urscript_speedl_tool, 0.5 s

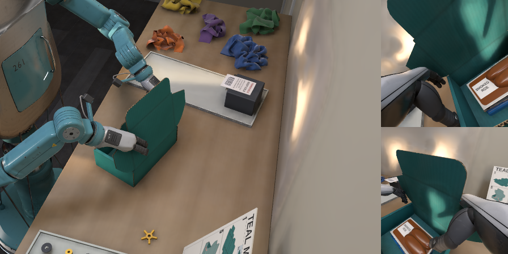R -112 881 770, 16 84 52, 95 0 -30, 66, tips 15 6 124, 22 87 125, 4 87 125. L -28 947 964, 14 98 -13, -88 18 43, 84, tips 16 3 124, 21 -96 125, 4 -96 125. Base. Camera 1883, 5 72 69, 100 -7 0

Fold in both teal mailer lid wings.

speedl(in_tool([-0.070, -0.010, -0.045, -0.13, -0.20, 0.24]), a=5) # right
rq_move(80) # right
set_thumb([0.000, 0.000, 0.000]) # right
set_index([0.000, 0.000, 0.000]) # right
set_middle([0.000, 0.000, 0.000]) # right
speedl(in_tool([0.027, 0.011, -0.033, -0.08, 0.09, 0.52]), a=5) # left
rq_move(32) # left
set_thumb([0.000, 0.000, 0.000]) # left
set_index([0.000, 0.000, 0.000]) # left
set_middle([0.000, 0.000, 0.000]) # left
set_base([0.000, 0.000, 0.000])
